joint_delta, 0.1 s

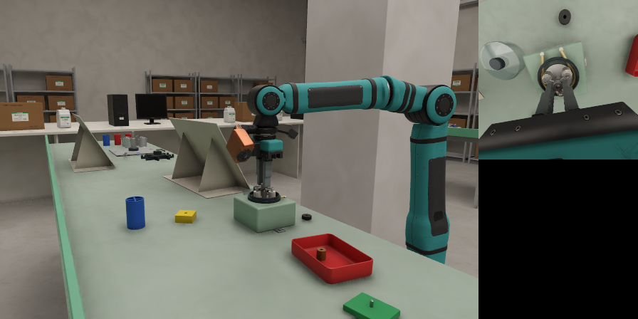R joints 6 0 94 0 86 -13, 651 -65 1020, 0 0 -100, -12 99 0, 18. Camera 1079 773 1248, -38 -91 -17, -92 39 0

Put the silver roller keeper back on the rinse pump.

R500500509500491500483
